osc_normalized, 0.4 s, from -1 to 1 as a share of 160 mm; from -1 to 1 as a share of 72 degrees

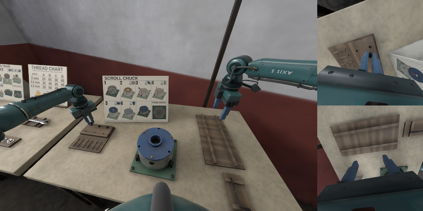R 508 -272 200, 0 0 -100, -100 4 0, 71. L 558 416 62, 0 0 -100, 79 -62 0, 11. Base. Camera 116 2 522, 80 2 -60, 2 -100 0

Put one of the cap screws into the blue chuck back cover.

[0.000, 0.000, 0.000, 0.000, 0.000, 0.000, -0.30, -0.237, -0.516, 0.199, -0.003, 0.002, 0.027, 0.99, 0.000, 0.000, 0.000]
